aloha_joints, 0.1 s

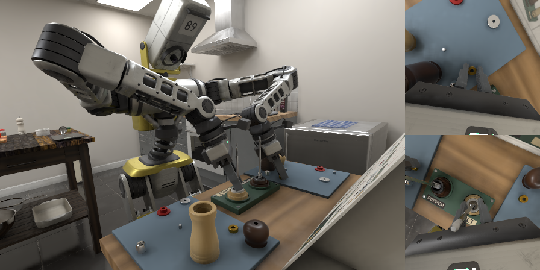R joints 108 22 -118 114 -103 47 52, 419 5 57, 29 31 -91, 73 -69 0, 25. L joints 102 40 -119 121 -112 85 135, 409 211 25, 26 33 -91, 78 -62 0, 19. Torso joints 382. Base. Camera 792 -356 284, -81 56 -19, 58 81 -5
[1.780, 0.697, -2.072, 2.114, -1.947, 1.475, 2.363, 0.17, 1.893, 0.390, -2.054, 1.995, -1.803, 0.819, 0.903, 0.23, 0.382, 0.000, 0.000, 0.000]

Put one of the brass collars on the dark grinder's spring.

[1.803, 0.706, -2.057, 2.125, -1.921, 1.492, 2.352, 0.12, 1.916, 0.399, -2.035, 2.002, -1.765, 0.836, 0.884, 0.23, 0.382, 0.000, 0.000, 0.000]
